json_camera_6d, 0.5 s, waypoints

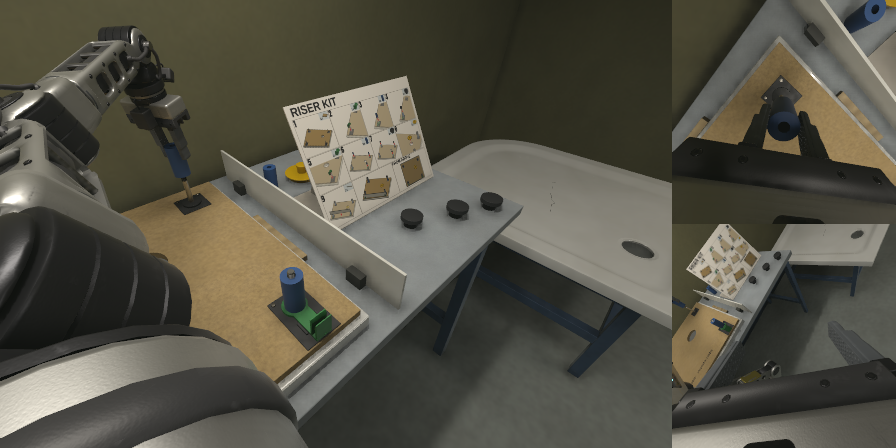R 363 150 -34, 0 -4 100, 96 27 1, 110. L -352 -159 679, 4 69 72, 96 18 -23, 35. Base. Head 50 38. Camera 1233, 0 -79 -62
{"right": {"position": [0.363, 0.150, -0.034], "rotation": [0.274, -0.961, -0.040, 0.962, 0.273, 0.011], "gripper": 0.110}, "left": {"position": [-0.352, -0.159, 0.679], "rotation": [0.289, -0.699, 0.655, 0.957, 0.181, -0.228], "gripper": 0.035}, "base": [0.000, 0.000, 0.000], "head": [0.872, 0.664]}

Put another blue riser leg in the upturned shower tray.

{"right": {"position": [0.363, 0.150, -0.035], "rotation": [0.274, -0.961, -0.040, 0.962, 0.273, 0.011], "gripper": 0.110}, "left": {"position": [-0.353, -0.140, 0.694], "rotation": [0.288, -0.699, 0.654, 0.957, 0.180, -0.229], "gripper": 0.025}, "base": [0.000, 0.000, 0.000], "head": [0.872, 0.664]}
